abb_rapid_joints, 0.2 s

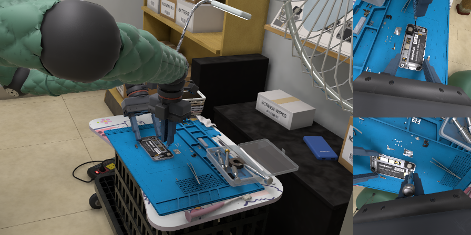R joints 88 24 -110 93 86 -69 23, 776 1 68, 0 0 -100, 74 -67 0, 10. L joints 20 29 -28 107 61 -74 144, 729 104 24, 22 -64 -74, -94 -33 1, 57. Torso joints 436. Base. Camera 645 -1005 618, 14 89 -43, 99 -12 6
T_ROB_R: MoveAbsJ [87.6,23.6,-109.9,93.1,86.0,-69.0,22.6], vmax, fine, tool0;
T_ROB_R: g_MoveTo 9.5;
T_ROB_L: MoveAbsJ [19.7,28.6,-27.6,106.6,60.7,-73.9,143.9], vmax, fine, tool0;
T_ROB_L: g_MoveTo 56.5;
Set_torso [436.3];
Set_base [0.0,0.0,0.0];

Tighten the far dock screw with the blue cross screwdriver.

T_ROB_R: MoveAbsJ [87.4,23.7,-109.7,92.9,85.9,-69.1,41.9], vmax, fine, tool0;
T_ROB_R: g_MoveTo 0.3;
T_ROB_L: MoveAbsJ [19.6,28.6,-27.8,106.5,60.2,-73.7,143.8], vmax, fine, tool0;
T_ROB_L: g_MoveTo 56.7;
